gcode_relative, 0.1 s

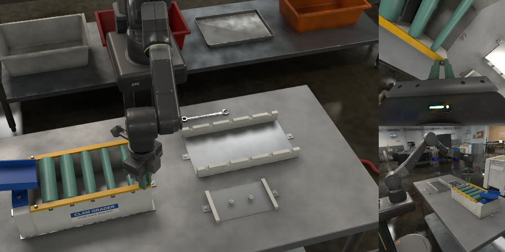R 707 -147 130, 0 0 -100, -67 74 0, 12. Base. Camera 1532 -278 1167, -68 21 -70, 28 96 2

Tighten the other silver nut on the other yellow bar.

G91 G1 X0.0 Y0.0 Z0.0 A-0.1 B0.1 C-11.4 S0.0
